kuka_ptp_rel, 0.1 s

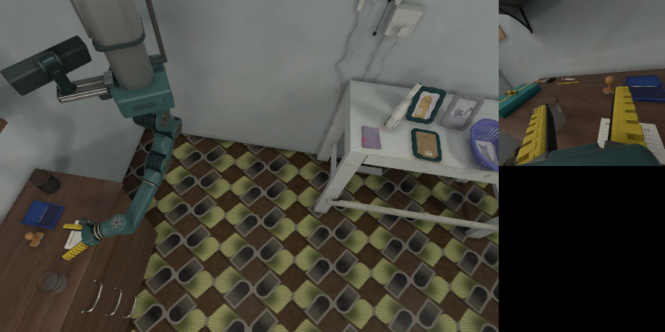R joints -50 -24 62 41 -86 -51 -84, 461 257 133, 98 -4 -17, -4 -100 0, 92. Torso joints 347. Base. Camera -91 770 1294, -18 -46 -87, -95 32 3

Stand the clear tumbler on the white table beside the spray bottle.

PTP_REL {A1 0.04, A2 -0.10, A3 0.02, A4 0.06, A5 -0.01, A6 0.03, A7 -0.01}
SET_base({forward 5.2, left -2.7, turn_left 2.04})
